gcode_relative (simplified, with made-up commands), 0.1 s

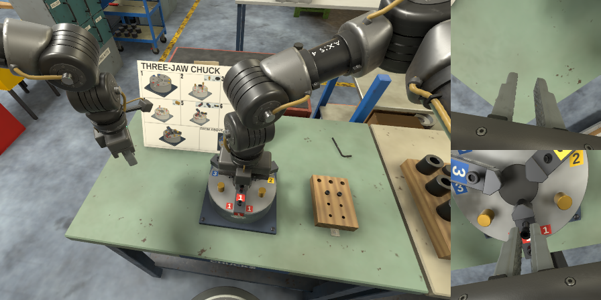R 405 -45 150, 0 0 -100, -14 -99 0, 12. L 479 250 172, 0 0 -100, -90 -44 0, 22. Base. Camera 126 0 647, 62 0 -78, -1 -100 0

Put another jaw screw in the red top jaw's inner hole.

T1 G91 G1 X0.1 Y0.2 Z-3.3 A0.0 B0.0 C0.0 S0.0
